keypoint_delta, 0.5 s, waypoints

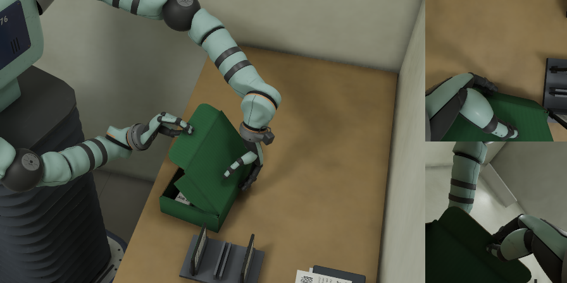R -52 1024 930, 94 4 -33, 3 -100 -2, 0, tips 14 36 103, 18 45 106, 7 45 105. L 58 1129 871, -62 55 -56, -51 -82 -24, 71, tips 12 2 104, 18 -80 106, 3 -81 105. Base. Camera 1211, 0 75 66, 100 0 0

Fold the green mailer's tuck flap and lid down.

R497517500500494501499494501t503521489i498478489m498489494 L498501500503502502496496500t500500500i500500500m497507500
